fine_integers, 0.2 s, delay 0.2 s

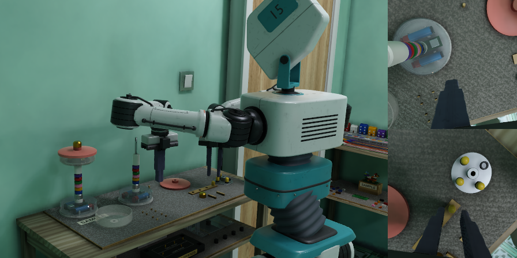R 454 -26 68, 0 0 -100, -77 -64 0, 29. L 419 260 107, 0 0 -100, 0 -100 0, 0. Base. Camera -855 1059 621, 78 -58 -21, -59 -81 3
45356,-2623,6829,28432,-13324,53,2899,41947,25995,10698,31413,-44,-21,0,0,0,0

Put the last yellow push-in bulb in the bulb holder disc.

45384,-2588,3633,28447,-13321,70,2899,41956,25996,10693,31414,-44,-24,0,-13,2,0
